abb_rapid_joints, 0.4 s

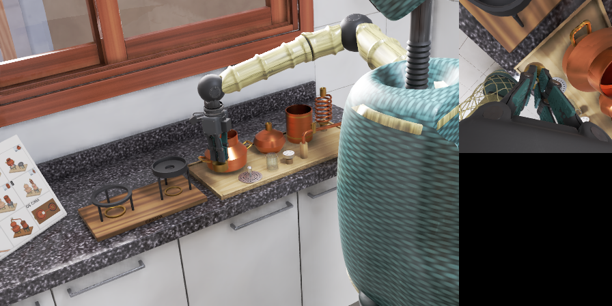R joints 101 39 71 99 96 77 44, 770 -144 1056, 0 0 -100, 24 -97 0, 8. Torso joints 778. Base. Camera -417 1027 1896, 62 -64 -45, -74 -66 -9
MoveAbsJ [100.6,38.8,71.1,98.9,96.5,76.9,44.3], vmax, fine, tool0;
g_MoveTo 8.1;
Set_torso [778.2];
Set_base [0.0,0.0,0.0];

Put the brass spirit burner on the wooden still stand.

MoveAbsJ [103.8,32.3,73.3,92.6,101.4,80.8,44.0], vmax, fine, tool0;
g_MoveTo 0.3;
